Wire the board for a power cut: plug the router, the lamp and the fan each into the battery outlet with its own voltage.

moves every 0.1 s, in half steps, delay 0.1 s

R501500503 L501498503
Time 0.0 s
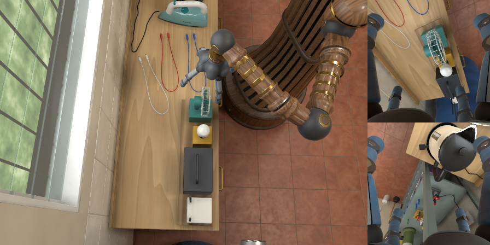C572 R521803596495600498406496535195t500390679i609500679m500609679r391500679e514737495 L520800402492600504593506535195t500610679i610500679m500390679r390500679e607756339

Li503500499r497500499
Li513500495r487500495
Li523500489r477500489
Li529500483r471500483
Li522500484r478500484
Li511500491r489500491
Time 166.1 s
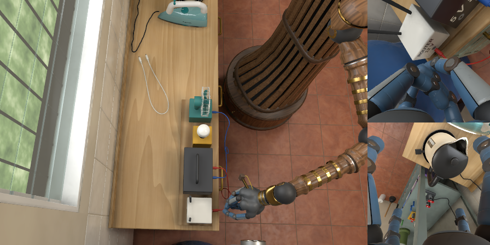C572 R518803588495600498405496530195t500390679i609500679m500609679r391500679e517737488 L544856276429569485505525597000t500498668i474500610m498485681r516500642e684801340

L530466526492514527500e544554539
L530468526493514523500t500499499e537548537
L526472523496512520500e526542531
L521476519497508516500e517536526
L516480516499506510500t500499500
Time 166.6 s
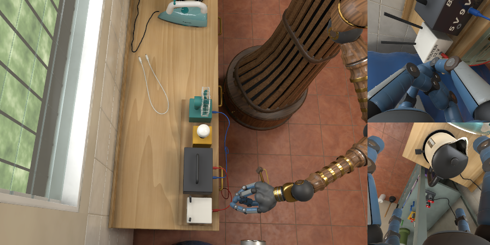C572 R518803589495600498405496530195t500390679i609500679m500609679r391500679e517737488 L551847282415552490510535593000t500498668i474500610m498485681r516500642e696813350

hold
L503496505499500502500
Lt500500501
hold
Lt500503503i501500508m500502499r505500495
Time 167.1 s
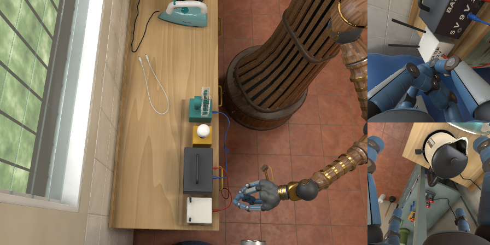C572 R518803588495600498405496530195t500390679i609500679m500609679r391500679e517737488 L553844284412547491510536593000t500497668i474500610m498485681r516500642e698816353

Lt500523512i514500533m500482505r488500513
Lt500561519i562500569m501453508r441500541
Lt500585512i615500569m501424503r394500538
Lt500576500i619500540m501428495r398500517
Lt500545494i572500506m501452491r432500497
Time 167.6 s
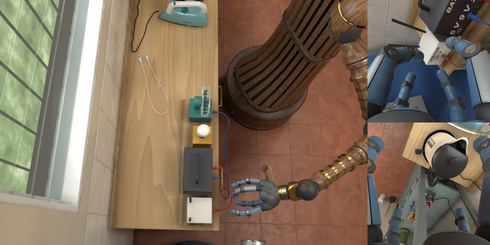C572 R518803588495600498405496530195t500390679i609500679m500609679r391500679e517737488 L553844284412547491510536593125t500572688i551500685m499428689r440500687e698816353

Lt500526492i538500492m501474491r468500491
Lr487500495
hold
Lt500503499
Lt500501500m500499500
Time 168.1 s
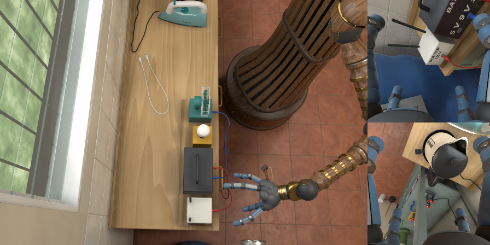C572 R518803588495600498405496530195t500390679i609500679m500609679r391500679e517737488 L553844284412547491510536593195t500610679i609500679m500391679r390500679e698816353

Lt500498500i499500500m500501500r501500500
L499498502t500489500i494500500m500507500r507500500
L498500499499502504500t500488500i488500500m500513500r512500500
L498500499496502505500t500490500i488500500m500512500r512500500
L500500500496500505500t500493500i489500500m500512500r511500500
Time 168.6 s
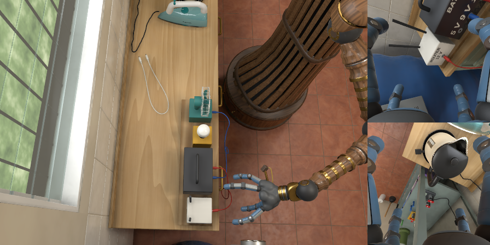C572 R518803588495600498405496530195t500390679i609500679m500609679r391500679e517737488 L553845284411546492511537592179t500599679i600500679m500401679r400500679e698817354

L500500500497500503500t500495500i489500500m500512500r511500500
L497500501497502503500t500495500i489500500m500512500r512500500
L497500501496502505500t500494500i489500500m500512500r511500500
L498500499496500505500t500492500i489500500m500512500r512500500
L498500499498500506500t500492500i489500500m500512500r512500500
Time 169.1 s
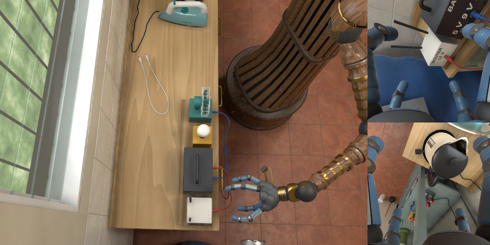C572 R518803588495600498405496530195t500390679i609500679m500609679r391500679e517737488 L552845283410542491510540591151t500589679i583500679m500419679r418500679e696821355

L497500501498500506500t500491500i488500500m500512500r512500500
L497500501496500505500t500491500i488500500m500512500r512500500
L498500499497500503500t500491500i488500500m500512500r512500500
L498500499497502503500t500491500i488500500m500512500r512500500
L498500499496502505500t500491500i488500500m500512500r512500500
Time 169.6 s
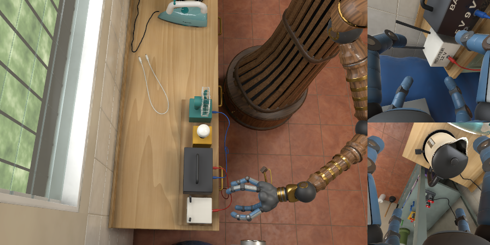C572 R518803588495600498405496530195t500390679i609500679m500609679r391500679e517737488 L551846282408538491509542590118t500575679i565500679m500437679r436500679e695825357

L498500499496500505500t500489500i488500500m500512500r512500500
L497500501496500505500t500488500i487500500m500512500r512500500
L499500502t500488500i487500500m500512500r512500500
L499500502499502504500t500487500i487500500m500512500r512500500
L498500499496502505500t500487500i487500500m500512500r513500500
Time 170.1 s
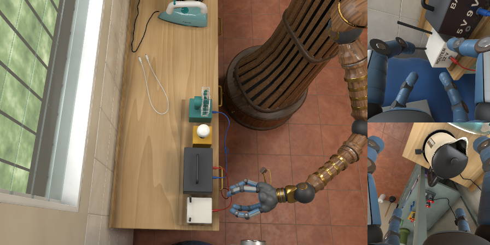C572 R518803588495600498405496530195t500390679i609500679m500609679r391500679e517737488 L550847282407534491508545589082t500557679i546500679m500456679r454500679e693829359

L498500499496500505500t500487500i487500500m500512500r513500500
L497500501496500505500t500487500i488500500m500511500r512500500
L497500501496500505500t500487500i494500500m500506500r506500500
L497500501496502505500t500487499i495500499m500504499r505500499
L498500499t500496498i493500497m500507497r507500497
